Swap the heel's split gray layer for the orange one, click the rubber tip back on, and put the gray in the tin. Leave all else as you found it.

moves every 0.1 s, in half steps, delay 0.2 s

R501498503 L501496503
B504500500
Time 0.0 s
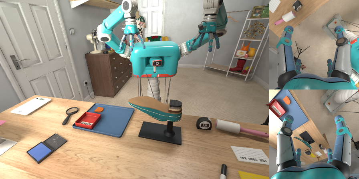C527 R495532455500600500600500494126t500427623i572500623m500572623r428500623e446512497 L595534436500600500400500506126t500573623i573500623m500427623r427500623e637514485

B514500502
L499500497 B526500504
B537500506
B548501509
B555501510
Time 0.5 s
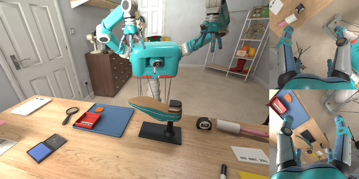C527 R495532447500600500600500495126t500427623i572500623m500572623r428500623e446512490 L595534428500600500400500506126t500573623i573500623m500427623r427500623e637514479

B559501507
R499496502 B561502506
B560502506
B554502502
B546502500
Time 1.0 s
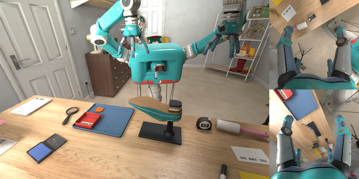C527 R498532413500600500600500499126t500427623i572500623m500572623r428500623e447512456 L599534398500600500400500501126t500573623i573500623m500427623r427500623e638514453

B536502498
B523503496
B510503493
hold
hold
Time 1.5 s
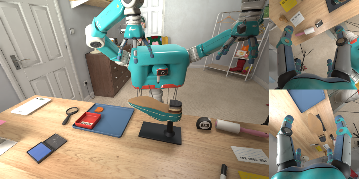C527 R500532393500600500600500501126t500427623i572500623m500572623r428500623e448512432 L601534379500600500400500500126t500573623i573500623m500427623r427500623e640514433

hold
hold
hold
hold
hold
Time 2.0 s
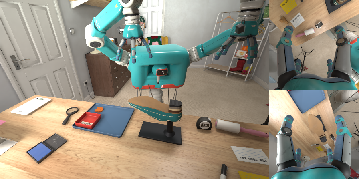C527 R498532394500600500600500499126t500427623i572500623m500572623r428500623e447512433 L599534379500600500400500501126t500573623i573500623m500427623r427500623e639514431

hold
hold
R507502500t500504500i496500500m500496500r504500500 L503504507500502500500t500496500i496500500m500504500r504500500 B500500500
R517510497500502500500t500512500i488500500m500488500r512500500e510496499 L508514510500506500500t500488500i488500500m500512500r512500500e519500508
R533524491500506500500e518488502 L514530514500510500500t500488500i488500500m500512500r512500500e533498520
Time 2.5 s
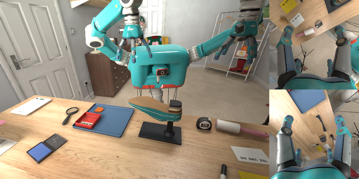C527 R498532394500600500600500499126t500428623i572500623m500572623r428500623e447512433 L599534379500600500400500501126t500573623i573500623m500427623r427500623e638514431

R548534486500508500500t500510499i490500499m500490499r510500499e530486498 L518544520500516500500t500490500i489500500m500511500r511500500e544500525
R561546481500510500500t500507499i490500499m500490499r510500499e542500485 L525560527500522500500t500493500i489500500m500511500r511500500e555512525
R572554476498512499500t500506500i489500500m500489500r511500500e550514476 L529570532500524500500t500495500i489500500m500511500r511500500
R576560474498512499500t500505500i488500500m500488500r512500500e558520471 L527566528500522500500t500495500i489500500m500511500r511500500
R576558474500512500500t500506500i487500500m500488500r512500500 L522552522500518500500t500495500i489500500m500511500r511500500
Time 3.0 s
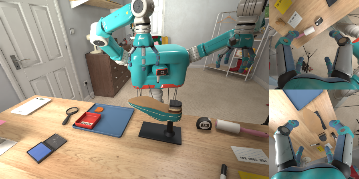C527 R511542389500600500600500492099t500443623i556500623m500556623r444500623e454510431 L604547385500600500401500516100t500557624i556500624m500444624r444500624e648515436

R576556474500514500500t500507500i495500500m500495500r505500500 L514532519500512500500t500493500i495500500m500505500r505500500
R576560474498514499500t500508500i495500500m500495500r505500500 L508518513500508500500t500492500i495500500m500505500r505500500
R574558475498512499500t500508500i497500500m500497500r503500500 L504508505t500491500i496500500m500504500r504500500
R569556476500512500500t500500501i494500500m500494500r506500500 Lt500500499i495500499m500505499r505500499
R558552481500510500500t500511499i479500496m500479496r521500496 Lt500490499i480500496m500520496r520500496
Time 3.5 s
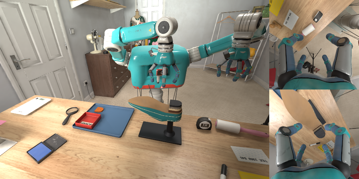C527 R532559382500600500598500480078t500453623i544500623m500544623r456500623e472518424 L609558389500600500404500529079t500548624i545500623m500455623r455500623e658520440

R545546487498508499500t500503500i496500500m500495500r505500500 Lt500499500i498500500m500502500r502500500
R527534492498506499500t500515497i485500496m500485496r515500496 Lt500487498i486500497m500514497r514500497
R514520497t500498500i510500501m500510501r490500501 Lt500501500i509500501m500491501r491500501
R504508501m500510501r490500501 L501496503t500501500
R502500501i512500502
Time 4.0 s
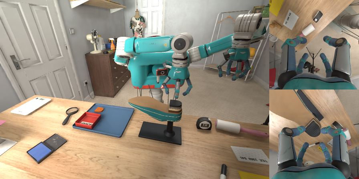C527 R544572377500600501596500472053t500464622i530500621m500530621r470500621e487527421 L609559389500600500404500529057t500538622i532500622m500468622r468500622e658521440

Li505500501m500495501r495500501
hold
hold
hold
hold
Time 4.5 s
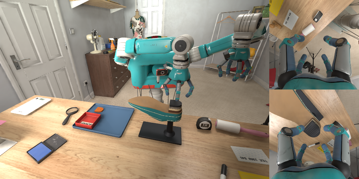C527 R545573377500600500596500472070t500458623i541500623m500541623r459500623e488528421 L609558389500600500404500529070t500541623i542500623m500458623r458500623e658521440

hold
hold
R499494504 L501494503
Re501490503
hold
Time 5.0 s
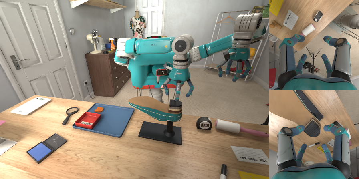C527 R545573377500600500596500472070t500458623i541500623m500542623r458500623e488528421 L609558389500600500404500529070t500541623i542500623m500458623r458500623e658521440

hold
R500498500500502500500 L499498502
hold
R499504502
R497512501
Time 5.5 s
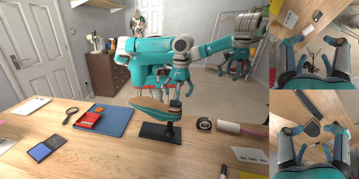C527 R545572377500600500596500471070t500458623i541500623m500542623r458500623e488527421 L609558389500600500404500529070t500541623i542500623m500458623r458500623e658520440

R497522498499500502500
R498532496
R500536500
R499532502t500504500i496500500m500496500r504500500
R499524502t500505500i495500500m500495500r505500500
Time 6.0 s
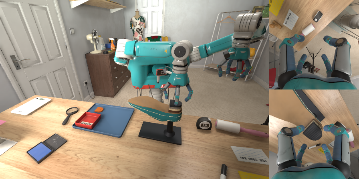C527 R544579376500600500596500471070t500458623i541500623m500542623r458500623e487529420 L609558389500600500404500529070t500541623i542500623m500458623r458500623e658520440

R501514503
R501506503t500505500i495500500m500495500r505500500
Rt500505500i495500500m500495500r505500500
Rt500505500i495500500m500495500r505500500
Rt500505500i495500500m500495500r505500500
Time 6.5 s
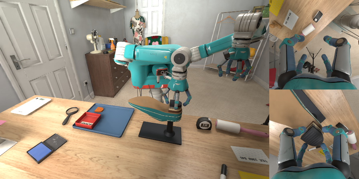C527 R544584376500600500596500471059t500464623i536500623m500536623r464500623e486532419 L609558389500600500404500529070t500541623i542500623m500458623r458500623e658520440

Rt500505500i495500500m500495500r505500500
Rt500499500i495500500m500500501r504500500
Rt500499500i495500500m500501500r505500500
Rt500506498i494500498m500493498r506500498
Rt500516495i480500492m500478492r520500493
Rt500525490i469500484m500467485r532500484
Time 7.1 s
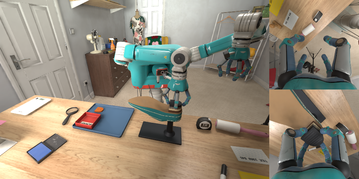C527 R544584376500600500596500471053t500467623i530500624m500533624r469500623e486532419 L609558389500600500404500529070t500541623i542500623m500458623r458500623e658520440

Rt500526488i466500481m500465482r535500481
hold
Ri467500482
R500492500
R500488500
R500484500
R500478500
R501474503
R501474503
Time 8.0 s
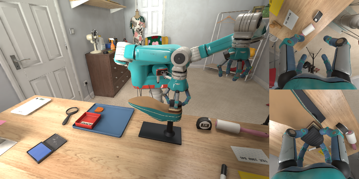C527 R544583376500600500596500472047t500470623i528500622m500531623r471500623e486532419 L609558389500600500404500529070t500541623i542500623m500458623r458500623e658520440

R501476503
R501482503
R501488503
hold
hold
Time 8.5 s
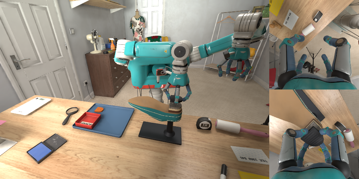C527 R544578376500600500596500471047t500470622i528500622m500531623r471500623e487530420 L609558389500600500404500529070t500541623i542500623m500458623r458500623e658520440

R499498502
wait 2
R491498506
R479496513
R463496523e446480502
R447496532
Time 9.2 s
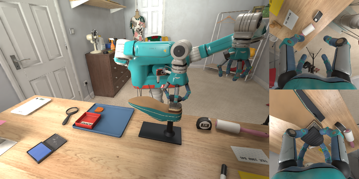C527 R543577377499600500596501471047t500470622i528500622m500531623r471500623e486529420 L609558389500600500404500529070t500541623i542500623m500458623r458500623e658520440

R429494541
R415494547
R410494551
R410494551e401484529
R410494551e406486536
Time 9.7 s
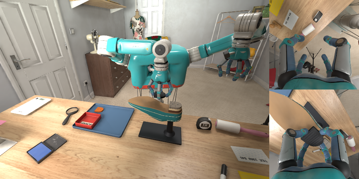C527 R524577387500600499596500471047t500470622i528500622m500531623r471500623e464524421 L609558389500600500404500529070t500541623i542500623m500458623r458500623e658520440

R409494552e407492541
R409496552e410496548
R412496552
R412496552i468501483m499465482r534501481
R410498551
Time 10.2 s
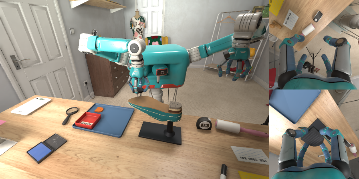C527 R499577401500600499596500471047t500470622i528500622m500531623r471500623e437521432 L609558389500600500404500529070t500541623i542500623m500458623r458500623e658520440

R410506551
R414518548
R422538544e439518570
R431556538i468501483m499465482r534501481
R448574530i468501483m499465482r534501481
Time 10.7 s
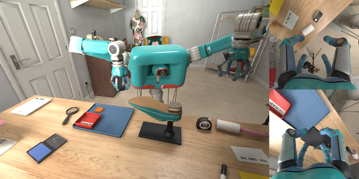C527 R475580414500600499596500471047t500470622i528500622m500531623r471500623e415525450 L609558389500600500404500529070t500541623i542500623m500458623r458500623e658521440

R467588521i468501483m499465482r534501481
R483596510i468501483m499465482r534501481
R494598506i468501483m499465482r534501481
R499596502i468501483m499465482r534501481e503532473
R500592500i468502483m499465482r534501481e505534472
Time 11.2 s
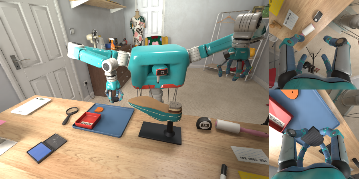C527 R465604420500600500596500471047t500470622i528500622m500531623r471500623e406533459 L609558389500600500404500529070t500541623i542500623m500458623r458500623e658520440

R502578501i468502483m499465482r534502481e505532475
R501562503i468502483m499465482r534502481
R499542502i468502483m499465482r534502481 L501496503
R499530502i468502483m499465482r534502481
R500520500i468502483m499465482r534502481
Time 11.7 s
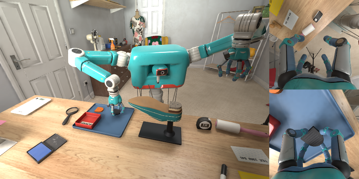C527 R465627420500600500596500471047t500470622i528500622m500531623r471500623e407542452 L609558389500600500404500529070t500541623i542500623m500458623r458500623e658521440

R502514501i468502483m499465482r534502481
R501506503i468502483m499465482r534502481
R499500502i468502483m499465482r534502481
Ri468502483m499466482r534502481
Ri468502483m499466482r534502481
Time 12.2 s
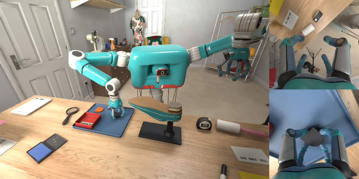C527 R465631419500600500596500471047t500470623i528500622m500531623r471500623e408545450 L609558389500600500404500529070t500541623i542500623m500458623r458500623e658521440

Rt500519492i475502488m499473488r527502487 L497496501
Rt500507498i491501497m500490497r510501497 L491498499
Rt500499500i501500500m500501500r499500500 L482500498
R499496502t500498500i502500500m500502500r498500500 L465504495
Rt500497500i503500500m500503500r497500500 L446506490
Rt500497500i503500500m500504500r497500500 L429510488
Rt500490500i512500500m500510500r489500500 L415514486e441494463
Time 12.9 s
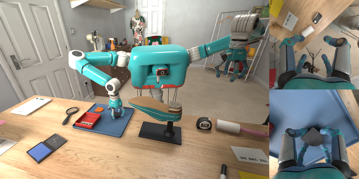C527 R465631420500600500596500471051t500468623i530500623m500533623r469500623e407545450 L604559388500600500404500529070t500541623i542500623m500458623r458500623e656521437

R500488500t500492500m500511500 L409514485
R499478502i508500500m500506500r493500500 L407514483
R499460502 L407516483
R498448503 L407516483
R486448510m500499500 L406514485501498503500
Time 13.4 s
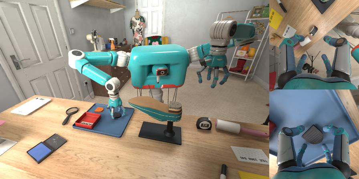C527 R465629420500600500596500471070t500459623i540500623m500543623r459500623e407544451 L581564384501600500404501528070t500541623i542500623m500458623r458500623e639520427

R469456520 L406514485
R450470531 L411516486
R433482539 L420518487
R424486545 L437522489
R420486547 L454526493
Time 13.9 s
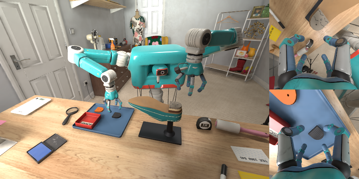C527 R458618423500600500596500471070t500458623i541500623m500542623r459500623e402539463 L556569379500600501404500528070t500541623i542500623m500458623r458500623e615524419

R424488545500502500500 L473522497
R430494542 L487516498
R446506534 L494506501
R463516523502500501500
R477516513 L500496500
